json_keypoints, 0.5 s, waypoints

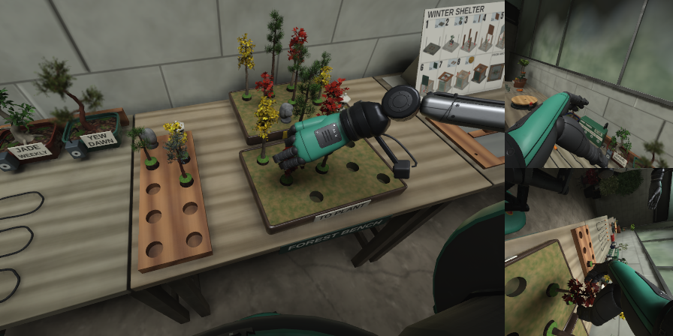R 403 -220 992, 58 12 -81, -20 98 0, 44, tips 15 16 124, 23 75 125, 6 75 125, -10 43 56, -22 42 51. L 286 496 1258, 86 -29 -43, -46 -79 -40, 96, tips 15 12 123, 21 -106 124, 4 -106 125, -13 -107 122, -28 -104 102. Base. Head -17 48. Camera 94 -23 1383, 60 -20 -78, -30 -95 1
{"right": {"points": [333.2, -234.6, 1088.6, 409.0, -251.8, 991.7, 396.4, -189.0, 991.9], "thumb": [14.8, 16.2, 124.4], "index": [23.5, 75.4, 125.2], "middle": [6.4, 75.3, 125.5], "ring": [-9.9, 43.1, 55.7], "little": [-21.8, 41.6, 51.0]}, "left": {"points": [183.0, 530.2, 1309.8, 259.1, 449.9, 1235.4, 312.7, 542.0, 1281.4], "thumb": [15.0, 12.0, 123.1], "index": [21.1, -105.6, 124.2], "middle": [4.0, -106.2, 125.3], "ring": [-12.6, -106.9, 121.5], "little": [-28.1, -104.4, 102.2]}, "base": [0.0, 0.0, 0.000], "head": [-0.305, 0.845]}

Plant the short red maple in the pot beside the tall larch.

{"right": {"points": [332.7, -234.9, 1088.6, 409.2, -256.5, 991.6, 394.9, -185.0, 991.8], "thumb": [14.6, 11.0, 124.5], "index": [23.7, 80.8, 125.3], "middle": [6.9, 81.4, 125.7], "ring": [-10.0, 43.4, 55.5], "little": [-21.4, 41.6, 51.1]}, "left": {"points": [183.1, 529.9, 1310.0, 259.2, 449.7, 1235.6, 312.8, 541.7, 1281.5]}}
